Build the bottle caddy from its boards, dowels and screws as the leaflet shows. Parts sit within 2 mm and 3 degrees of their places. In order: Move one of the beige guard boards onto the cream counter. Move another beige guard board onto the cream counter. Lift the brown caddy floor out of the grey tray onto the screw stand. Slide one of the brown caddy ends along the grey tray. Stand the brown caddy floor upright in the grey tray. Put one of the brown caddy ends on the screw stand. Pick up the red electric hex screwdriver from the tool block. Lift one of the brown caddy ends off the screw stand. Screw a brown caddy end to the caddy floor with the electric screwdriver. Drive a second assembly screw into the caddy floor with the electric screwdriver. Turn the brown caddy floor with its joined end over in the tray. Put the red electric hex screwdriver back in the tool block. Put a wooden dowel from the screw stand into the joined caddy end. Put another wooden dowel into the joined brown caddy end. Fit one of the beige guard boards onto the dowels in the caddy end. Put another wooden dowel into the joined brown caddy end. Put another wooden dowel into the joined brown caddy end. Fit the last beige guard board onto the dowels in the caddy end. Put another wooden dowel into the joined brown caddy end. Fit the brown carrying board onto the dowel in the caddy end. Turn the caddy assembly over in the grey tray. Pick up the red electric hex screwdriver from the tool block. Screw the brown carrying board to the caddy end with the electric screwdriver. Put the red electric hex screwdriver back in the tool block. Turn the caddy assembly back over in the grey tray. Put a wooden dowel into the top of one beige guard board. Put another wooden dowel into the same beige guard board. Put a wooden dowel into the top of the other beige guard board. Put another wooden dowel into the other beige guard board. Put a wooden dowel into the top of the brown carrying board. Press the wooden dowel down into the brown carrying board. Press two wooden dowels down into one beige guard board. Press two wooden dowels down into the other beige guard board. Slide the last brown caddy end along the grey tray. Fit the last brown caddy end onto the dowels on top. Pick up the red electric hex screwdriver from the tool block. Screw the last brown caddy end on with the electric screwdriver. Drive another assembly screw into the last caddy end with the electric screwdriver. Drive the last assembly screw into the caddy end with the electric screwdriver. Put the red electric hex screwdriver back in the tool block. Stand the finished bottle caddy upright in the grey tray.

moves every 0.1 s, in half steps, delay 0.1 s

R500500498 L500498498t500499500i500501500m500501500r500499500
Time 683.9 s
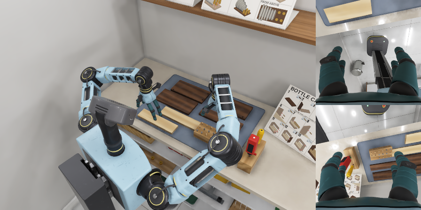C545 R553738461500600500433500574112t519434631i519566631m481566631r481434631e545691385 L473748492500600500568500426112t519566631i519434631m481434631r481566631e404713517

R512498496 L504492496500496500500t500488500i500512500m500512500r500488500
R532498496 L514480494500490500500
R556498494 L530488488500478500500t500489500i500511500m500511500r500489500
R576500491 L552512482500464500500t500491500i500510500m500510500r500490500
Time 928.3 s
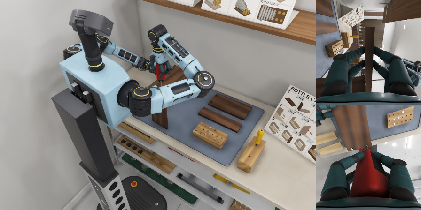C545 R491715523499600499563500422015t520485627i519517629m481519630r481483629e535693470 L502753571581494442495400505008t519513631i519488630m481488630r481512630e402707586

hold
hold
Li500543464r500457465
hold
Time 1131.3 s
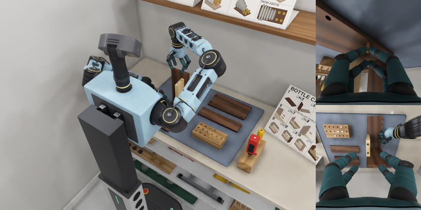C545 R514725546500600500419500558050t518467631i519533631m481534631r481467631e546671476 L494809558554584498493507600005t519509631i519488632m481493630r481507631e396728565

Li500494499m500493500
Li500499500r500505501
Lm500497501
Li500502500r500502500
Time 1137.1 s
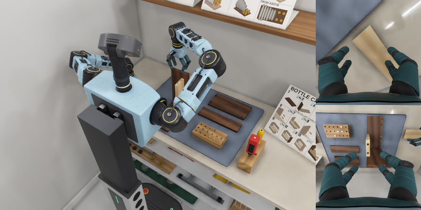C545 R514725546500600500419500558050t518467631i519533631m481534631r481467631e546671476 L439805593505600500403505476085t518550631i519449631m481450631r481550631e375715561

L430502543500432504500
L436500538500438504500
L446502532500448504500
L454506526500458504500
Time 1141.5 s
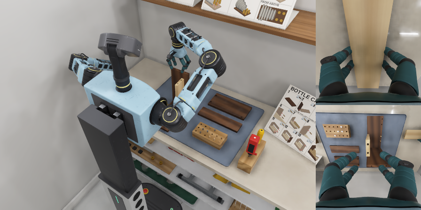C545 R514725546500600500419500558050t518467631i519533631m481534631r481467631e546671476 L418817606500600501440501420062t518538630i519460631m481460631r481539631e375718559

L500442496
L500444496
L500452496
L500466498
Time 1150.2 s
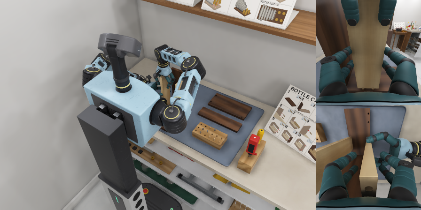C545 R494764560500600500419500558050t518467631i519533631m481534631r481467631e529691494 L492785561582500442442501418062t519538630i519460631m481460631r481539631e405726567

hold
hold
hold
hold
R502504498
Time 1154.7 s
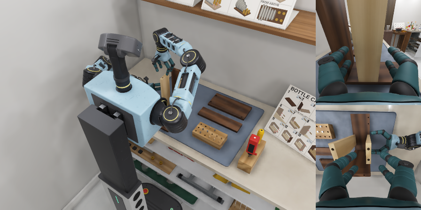C545 R494740561500600500419500558050t518467631i519533631m481534631r481467631e528680492 L487789565582499443443502418086t519551631i519448631m481449631r481551631e406730565

L470500518
hold
hold
hold
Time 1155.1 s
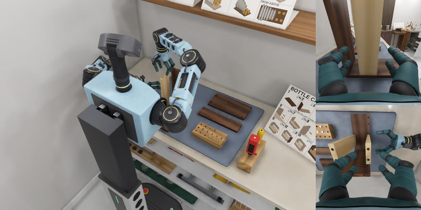C545 R494740561500600500419500558050t518467631i519533631m481534631r481467631e528680492 L482790568582499442443502418086t519551631i519448631m481449631r481551631e405730565

hold
hold
R498502496
hold
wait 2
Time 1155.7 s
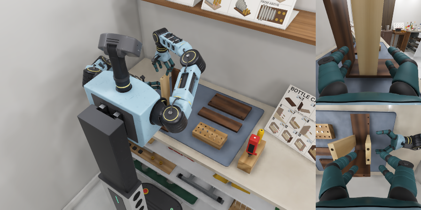C545 R494740561500600500419500558050t518467631i519533631m481534631r481467631e528680492 L482790568582498442442502418086t519551631i519448631m481449631r481551631e405730565

R520500478504496500500t500506500i500494500m500494500r500506500
R542500462506492500500t500512500i500488500m500488500r500512500 L500498496
R568498442510488500500t500512500i500488500m500488500
R581500429510484500500t500511500i500488500m500488500r500511500e595480427
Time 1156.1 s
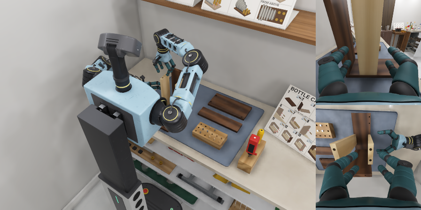C545 R496740558500600501418500557041t518472631i519529631m481529631r481471631e532679489 L482790569582498442442502418086t519551631i519448631m481449631r481551631e405730565

R597500415512480500500t500506500i500495500m500494500r500504500e603482409
R605500407514478500500i500495500m500495500r500504500e605488391
R613500401514478500500t500502499i500497499m500497499e603498375
R617500397514476498500t500506498i500492497m500492497r500507498e595508363
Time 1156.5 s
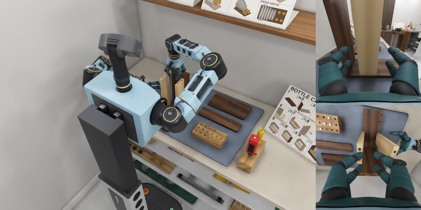C545 R512740546500600510412495548021t518482631i519519631m481519631r481480631e550676475 L482790568582498442442502418086t519551631i519448631m481449631r481551631e404730565

R619500395514476498500t500501500i500499500m500499500r500502500e583520355
R621502395514476498500e569530347
R621502397514476498500r500499501e555542340
R619504397514476498500e537550342
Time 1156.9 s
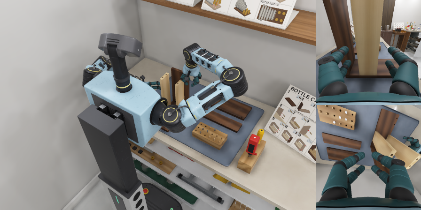C545 R532740530498598520406492534015t518484631i519515630m481515631r481483630e566678450 L482790568582498442442502418086t519551631i519448631m481449631r481551631e405730565

R613518403516476496500e521560348
R599538411516474496500e507566362
R568580440516476494500e501566402
R536618468516476492500e500556440
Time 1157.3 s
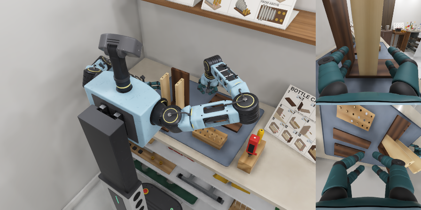C545 R551743514496596529402490519017t518484631i519516631m481517631r481483631e571688423 L482790568582499442442502418086t519551631i519448631m481449631r481551631e405730565

R510644488518478490500e500546476
R500652496518478490500
R496650496518478492500
R498646494518478492500
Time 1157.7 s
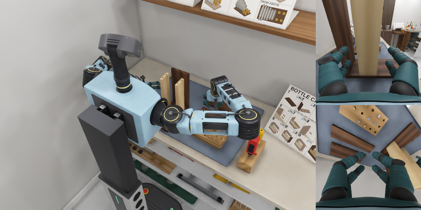C545 R556765510495592538400493505017t518484631i519517631m481517631r481483631e571697415 L482790568582499442442502418086t519551631i519448631m481449631r481551631e405730565

R498636494516480492500
R498622494516482492500e502548520
R498604496512486494500e502544522
R498586496510490496500e502534524
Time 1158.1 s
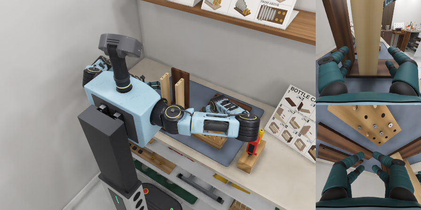C545 R556788510494588546400497492017t518484631i519517631m481517631r481483631e571704418 L482790568582499442443502418086t519551631i519448631m481449631r481551631e405730565

R498564496506494498500e502524522
R496546498
R496526498
hold
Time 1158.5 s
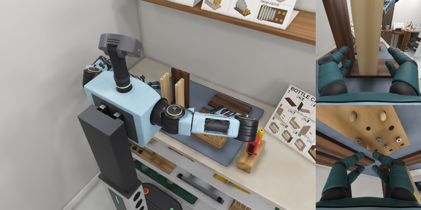C545 R556801510493586550401499487017t518484631i519517631m481517631r481483631e572709421 L482790568582499442442502418086t519551631i519448631m481449631r481551631e405730565

hold
hold
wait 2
R500498500
hold
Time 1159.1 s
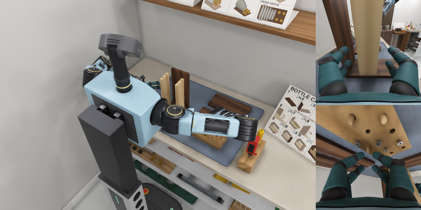C545 R556802510493586550401499487017t518484631i519517631m481517631r481483631e572710421 L482790568582499442442502418086t519551631i519448631m481449631r481551631e405730565

R498498500
hold
hold
hold
R498506498500500498500
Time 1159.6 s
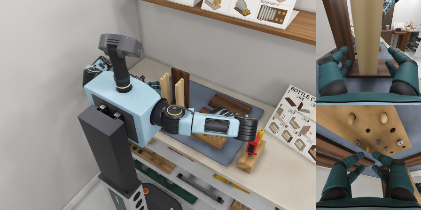C545 R556802510493586550401499487017t518484631i519517631m481517631r481483631e572710422 L482790568582499442442502418086t519551631i519448631m481449631r481551631e405730565

R498512498
R498516498
R498514498t500505500i500495500m500495500r500504500
R498510498
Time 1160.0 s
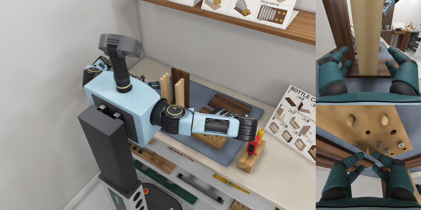C545 R555803510494586550401500487017t518484631i519517631m481517631r481483631e572711422 L482790568582499442442502418086t519551631i519448631m481449631r481551631e405730565

Rt500505500i500495500m500495500r500505500
Rt500505500i500495500m500495500r500505500
Rt500505500i500495500m500495500r500505500
Rt500505500i500495500m500495500r500505500
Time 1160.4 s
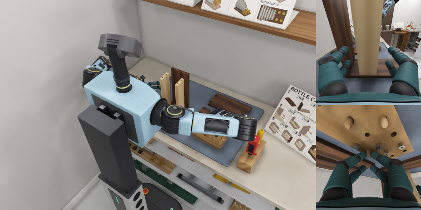C545 R555805510494586550401500487007t518489631i519512631m481511631r481488631e572711423 L482790568582499442442502418086t519551631i519448631m481449631r481551631e405730565

Rt501500500i500500499m500495500r500505500
Ri500500499m500496500r500505500
Rt500503499i500496499m500498500r500501500
Rt500506498i500491497m500494497r500505497
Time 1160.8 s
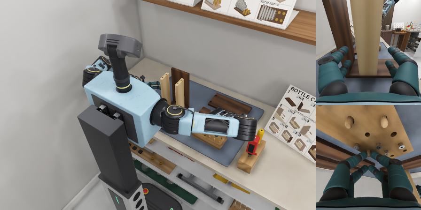C545 R555805510494587550401500487005t518491632i519512631m481507632r481492631e572711423 L482790568582499442442502418086t519551631i519448631m481449631r481551631e405730565

Rt500509497i500486495m500489494r500510495
Rt500510495i500484493m500487493r500512493
Rt500510496
Rm500489494r500511495
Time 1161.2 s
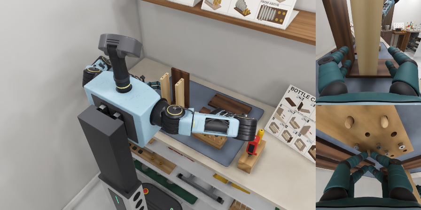C545 R555805510494587550401500487003t518492631i519511631m481505631r481493630e572711423 L482790568582499442442502418086t519551631i519448631m481449631r481551631e405730565

R500500498t500509496i500485494
R500492498
R500480498
R500468498t500508497i500487495m500491496r500509496
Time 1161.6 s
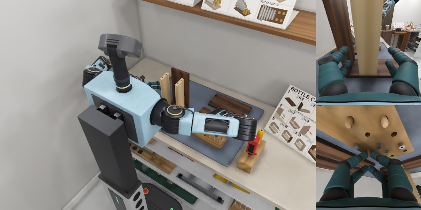C545 R555805510494587550401500487003t518493631i519511631m481505630r481493630e572711423 L482790568582499442442502418086t519551631i519448631m481449631r481551631e405730565

R494464496t500505498i500491497m500495498r500505498
R476470490500498500500t500504498i500492497m500496498r500504498
R452478480i500491497
R428484471500496500500
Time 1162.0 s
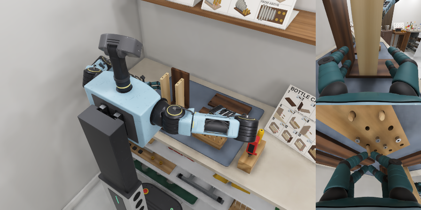C545 R554799510494587550401500487003t518492631i519512632m481505631r481493630e571709420 L482790568582499442442502418086t519551631i519448631m481449631r481551631e405730565

R408484465
R390482463500496500500r500505498
R374482465500496500500r500504498
R362484481500494500500
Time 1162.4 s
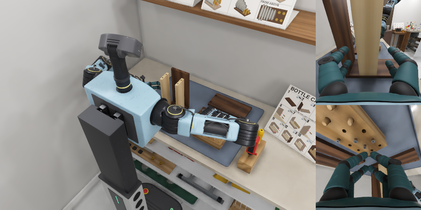C545 R540796504493587549401501485003t518492631i519511632m481506631r481493630e571711416 L482790568582499442442502418086t519551631i519448631m481449631r481551631e405730565

R356488501e507538580
R356492525500494502500
R358496543
R360498553500494502500
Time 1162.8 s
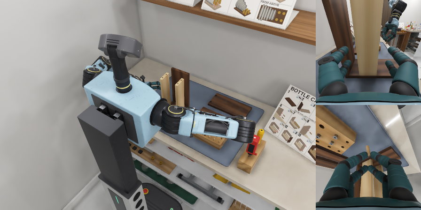C545 R517794503492587549402501482003t518492631i519511632m481505630r481493630e571717427 L482790568582499442442502418086t519551631i519448631m481449631r481551631e405730565

R360500557
R364502565502494500500t500506498i500490496m500494498r500506498
R375506575t500507498i500489495m500493497r500507497e425548637
R401516591502494500500t500508497i500487494m500492496r500508496
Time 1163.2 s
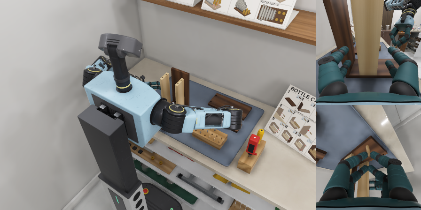C545 R493795513490587548402500480003t518492631i519511632m481505630r481493630e564728453 L482790568582499442442502418086t519551631i519448631m481449631r481551631e404730565

R431526605i500486494m500491495r500510496
R461532608502494502500t500509496i500485494m500489495
R481532600i501485493m500489495r500511495
R495534580
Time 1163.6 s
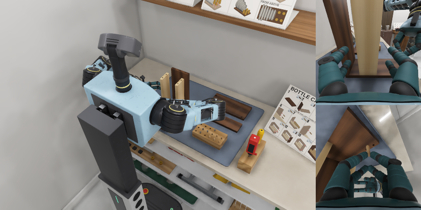C545 R479799531489587548403501477003t518492632i519511631m481505630r481493630e551733471 L482790568582499442442502418086t519551631i519448631m481449631r481551631e405730565

R500536558
R502538534502498500500
R504534514
R504522502
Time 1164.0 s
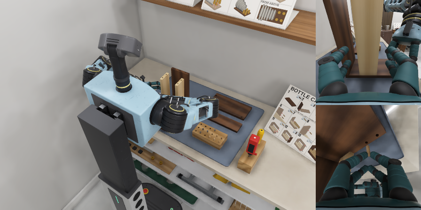C545 R477804542488587549403500476002t518492631i519511631m481505630r481493630e545735476 L482790568582499442442502418086t519551631i519448631m481449631r481551631e405730565

R504510498t500508496i501487494m500491495r500509496
R502502498500500500500t500505498i501491497m500495498r500505498
R502500498i501492497m500496498r500504498
Ri501492497
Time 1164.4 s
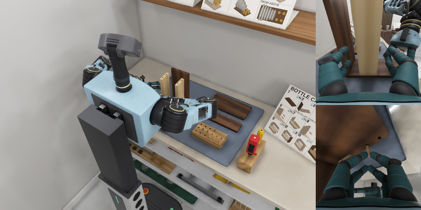C545 R477808543488586549403500475003t518492631i519511632m481505630r481493630e544736476 L482790568582499442442502418086t519551631i519448631m481449631r481551631e405730565

Rt500505498
hold
hold
R502498496
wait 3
R504500498502500510500
